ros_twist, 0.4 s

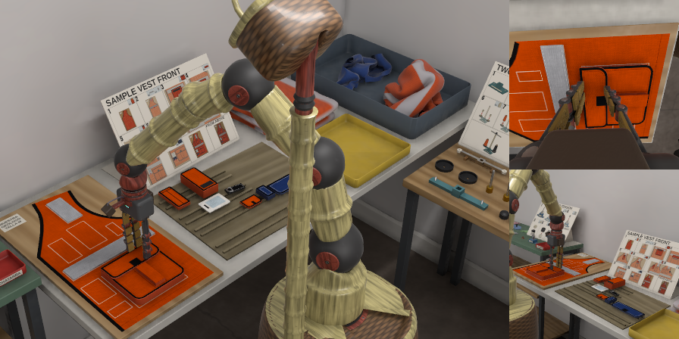R 510 223 65, 0 -1 -100, -100 -3 0, 42. Base. Camera -856 1086 1450, 60 -55 -58, -68 -74 1

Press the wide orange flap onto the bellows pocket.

twist: {linear: {x: -0.001, y: -0.001, z: -0.005}, angular: {x: 0.00, y: 0.00, z: 0.00}}
gripper: {position: 0.038}
cmd_vel: {linear: {x: 0.000, y: 0.000}, angular: {z: 0.000}}
